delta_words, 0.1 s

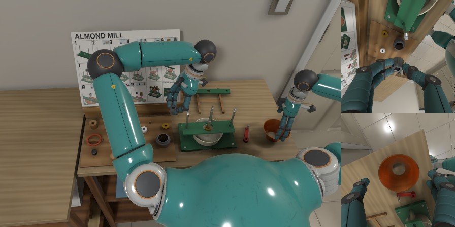R 459 799 619, 0 100 0, -25 0 -97, 126, tips 0 -73 146, 12 71 146, -12 71 146. L 30 684 595, -36 92 -17, 43 0 -90, 16, tips 0 16 145, 12 -16 146, -12 -16 146. Base. Camera 890, 2 77 64, 100 -2 0

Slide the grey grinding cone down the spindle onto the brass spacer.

R right 0 tipaway 0t500501500i500500500m500500500 L right 49 up 24 away 6 tipaway 0 close 14t500485494i500512496m500512496 B500500500
